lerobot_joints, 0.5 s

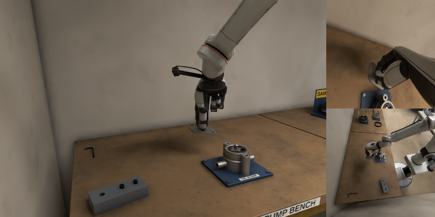R joints 10 18 106 -44 29 48, 690 -144 129, 3 1 -100, 81 -58 2, 20, tips 22 43 176, 35 84 178, 9 84 178, -14 61 80, -31 59 72. Torso joints 518. Base. Camera 64 348 399, 85 -45 -26, -47 -88 -3
{"j1.pos": 9.7, "j2.pos": 17.9, "j3.pos": 105.8, "j4.pos": -44.1, "j5.pos": 29.4, "j6.pos": 48.1, "grip.pos": 15, "thumb_x.pos": 21.5, "thumb_y.pos": 43.0, "thumb_z.pos": 176.3, "index_x.pos": 34.6, "index_y.pos": 84.2, "index_z.pos": 178.1, "middle_x.pos": 8.6, "middle_y.pos": 84.1, "middle_z.pos": 177.7, "ring_x.pos": -14.1, "ring_y.pos": 61.1, "ring_z.pos": 79.6, "little_x.pos": -30.8, "little_y.pos": 59.0, "little_z.pos": 72.5, "t1.pos": 517.9, "forward.pos": 0.0, "left.pos": 0.0, "turn_left.pos": 0.0}

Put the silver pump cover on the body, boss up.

{"j1.pos": 9.8, "j2.pos": 5.1, "j3.pos": 120.6, "j4.pos": -57.4, "j5.pos": 40.5, "j6.pos": 68.5, "grip.pos": 4, "thumb_x.pos": 23.5, "thumb_y.pos": 63.8, "thumb_z.pos": 170.1, "index_x.pos": 32.2, "index_y.pos": 73.2, "index_z.pos": 174.6, "middle_x.pos": 8.2, "middle_y.pos": 74.1, "middle_z.pos": 173.6, "ring_x.pos": -14.3, "ring_y.pos": 61.2, "ring_z.pos": 79.4, "little_x.pos": -30.2, "little_y.pos": 58.9, "little_z.pos": 72.5, "t1.pos": 517.9, "forward.pos": 0.1, "left.pos": 0.0, "turn_left.pos": 0.0}
